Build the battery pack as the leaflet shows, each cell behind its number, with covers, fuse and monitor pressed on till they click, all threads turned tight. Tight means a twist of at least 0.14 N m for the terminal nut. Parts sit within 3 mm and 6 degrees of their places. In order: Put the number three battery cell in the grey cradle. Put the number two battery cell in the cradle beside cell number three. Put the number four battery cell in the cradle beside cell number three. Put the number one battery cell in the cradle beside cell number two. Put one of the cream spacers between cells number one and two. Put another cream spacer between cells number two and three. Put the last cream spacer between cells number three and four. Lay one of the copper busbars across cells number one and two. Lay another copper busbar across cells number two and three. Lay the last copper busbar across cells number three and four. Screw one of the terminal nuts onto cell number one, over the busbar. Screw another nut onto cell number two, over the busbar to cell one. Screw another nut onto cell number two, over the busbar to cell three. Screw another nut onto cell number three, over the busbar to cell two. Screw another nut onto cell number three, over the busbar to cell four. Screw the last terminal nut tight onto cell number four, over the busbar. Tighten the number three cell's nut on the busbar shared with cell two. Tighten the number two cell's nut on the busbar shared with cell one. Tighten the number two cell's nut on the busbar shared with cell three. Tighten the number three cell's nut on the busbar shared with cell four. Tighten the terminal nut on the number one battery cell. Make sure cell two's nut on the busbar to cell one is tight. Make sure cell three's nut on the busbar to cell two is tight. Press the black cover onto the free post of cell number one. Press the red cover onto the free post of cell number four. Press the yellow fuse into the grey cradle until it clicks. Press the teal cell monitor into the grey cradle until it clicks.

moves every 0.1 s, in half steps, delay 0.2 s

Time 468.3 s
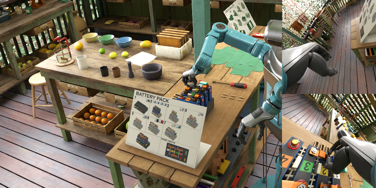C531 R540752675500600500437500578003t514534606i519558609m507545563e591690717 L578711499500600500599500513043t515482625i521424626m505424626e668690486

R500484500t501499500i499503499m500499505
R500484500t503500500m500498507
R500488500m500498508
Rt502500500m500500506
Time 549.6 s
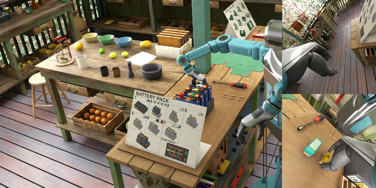C531 R561784721500600501584500446031t515515624i515579625m506543574e604718736 L578711499500600500599500513043t515482625i521424626m505424626e668689486

hold
Rt500506500i500495500
Rt500504500i500496500
Rt500504500i500496500
Rt500504500i500496500
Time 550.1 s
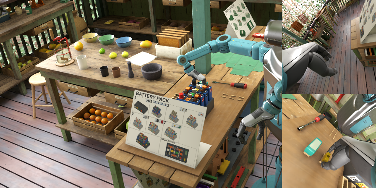C531 R561784721500600501584500446023t516521624i515574625m506543574e604718736 L578711499500600500599500513043t515482625i521424626m505424626e668689486

Rt500504500i500496500
Rt499504500i499496500
Rt499505500i499496500
Rt500503499i500498499m500500499
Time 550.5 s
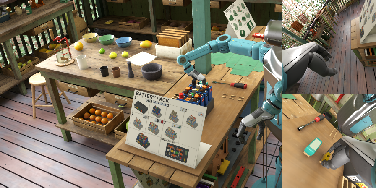C531 R561784721500600501584500446017t516525625i515570625m506543574e604718736 L578711499500600500599500513043t515482625i521424626m505424626e668689486

Rt501506498i501494498m500500497
Rt501507498i501493498
Ri501492499m500500497
Ri501493499m500500497
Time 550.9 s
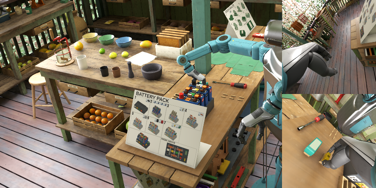C531 R561784721500600501584500446015t515526624i515569625m506543572e604718736 L578711499500600500599500513043t515482625i521424626m505424626e668689486

Rm500500497
Rm500500497
hold
R500496500m500500497
R500480500
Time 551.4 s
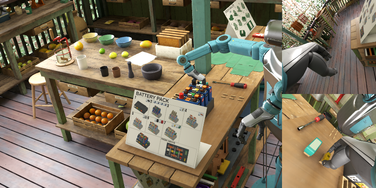C531 R561784721500600501584500446015t515526624i515569625m506543568e604718736 L578711499500600500599500513043t515482625i521424626m505424626e668689486

R496460498500502500500m500500497
R486438493497514501500
R470422483497530501500
R451414473497548501500m500501499
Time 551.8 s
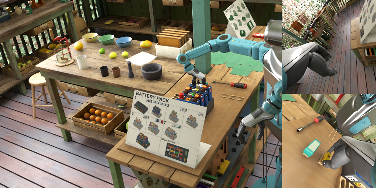C531 R560780721500600501584500445015t515526624i515569625m506543565e605716737 L578711499500600500599500513043t515482625i521424626m505424626e668689486

R435416464496562500500
R429420458495570502500e479474483
R430424456494572504500e489472490
R435426455496572504500e501472498
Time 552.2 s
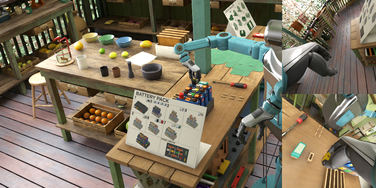C531 R551763716499600498563499422015t515526624i515569625m506544563e602712735 L578711499500600500599500513043t515482625i521424626m505424626e668689486

R438430454496572504500e505476503
R442434451497572505500e510478507
R443436449496572507500e515478510
R448440447496572507500e517478511
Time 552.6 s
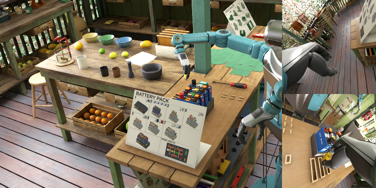C531 R537748706496600497516497401016t515526624i515569625m506544563e601707733 L578711499500600500599500513043t515482625i521424626m505424626e668689486

R451444446498572508500e513476509
R455450442498572508500e508474502
R459456439501572507500e503468495
R465460436501572507500e497462487
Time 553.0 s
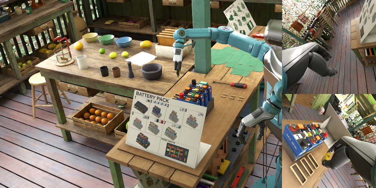C531 R526735695491600499466496406016t515526624i515569625m506544563e603702734 L578711499500600500599500513043t515482625i521424626m505424626e668689486

R469464431503570508500e491458478
R476472428503570508500e480452463
R482480424504572506500
R488488420504572506500
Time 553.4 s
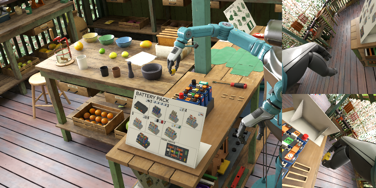C531 R518726683488599505424494435016t515526624i515569625m506544563e602694731 L578711499500600500599500513043t515482625i521424626m505424626e668689486

R494494417504572506500
R500506415504572506500
R501520413504572504500e453460379
R501546413505572503500
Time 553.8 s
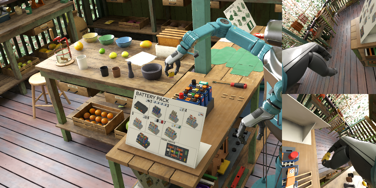C531 R516723667489598514402492480016t515526624i515569625m506544563e595684718 L578711499500600500599500513043t515482625i521424626m505424626e668689486

R501570418505570503500
R501600431505560503500
R500618446504546502500
R501626467502530501500e470566429
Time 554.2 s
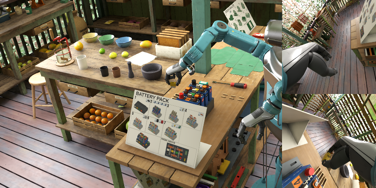C531 R516732650496598522405490530016t515526624i515569625m506544563e585680691 L578711499500600500599500513043t515482625i521424626m505424626e668689486

R501620480502516501500e479566456
R502594492e482564482
R502568496500502500500
R500534500
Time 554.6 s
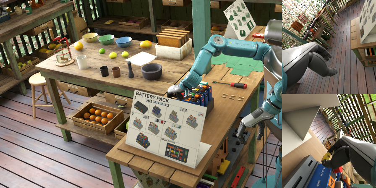C531 R516756642501597524415488552016t515526624i515569625m506544563e578693675 L578711499500600500599500513043t515482625i521424626m505424626e668689486

hold
hold
hold
hold
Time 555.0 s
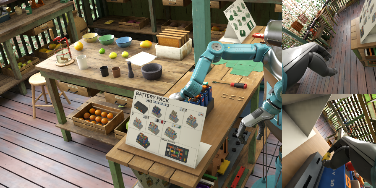C531 R517765641501597524416488553016t515526624i515569625m506544563e577700675 L578711499500600500599500513043t515482625i521424626m505424626e668690486

R501512498
R504522496499498502500
R504524496
R501516498
R501508498
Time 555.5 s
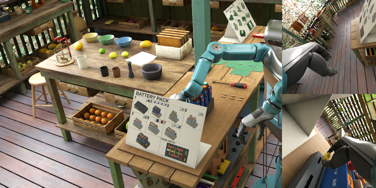C531 R517768641501597524416488552016t515526624i515569625m506544563e577701674 L578711499500600500599500513043t515482625i521424626m505424626e668690486

R501504494
R502502492
hold
R502500501493502501500
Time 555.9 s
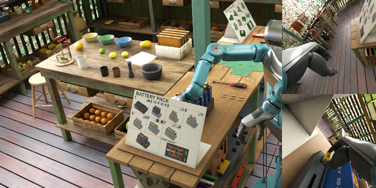C531 R517770640500597524416488552016t515526624i515569625m506544563e576703674 L578711499500600500599500513043t515482625i521424626m505424626e668690486

R502502505484502501500
R500502509479502501500
R500502509479502501500
R499504511477502502500
